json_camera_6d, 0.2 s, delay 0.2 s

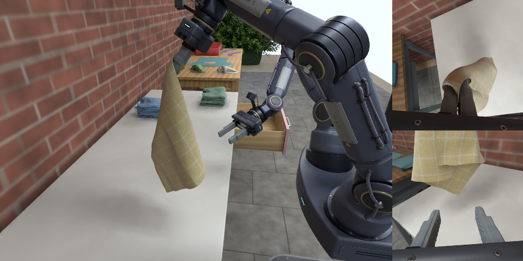R 108 22 900, -80 52 -29, -52 -38 77, 50. L -55 -165 681, -55 79 28, 42 -3 91, 2. Base. Camera 1457, -3 -89 -46
{"right": {"position": [0.108, 0.022, 0.900], "rotation": [-0.291, -0.767, -0.572, -0.518, -0.377, 0.768], "gripper": 0.050}, "left": {"position": [-0.055, -0.165, 0.681], "rotation": [-0.724, -0.614, 0.314, 0.419, -0.030, 0.907], "gripper": 0.002}, "base": [0.000, 0.000, 0.000]}

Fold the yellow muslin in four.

{"right": {"position": [0.108, 0.022, 0.900], "rotation": [-0.294, -0.769, -0.567, -0.505, -0.379, 0.776], "gripper": 0.050}, "left": {"position": [-0.066, -0.169, 0.685], "rotation": [-0.576, -0.634, 0.517, 0.583, 0.126, 0.803], "gripper": 0.003}, "base": [0.000, 0.000, 0.000]}
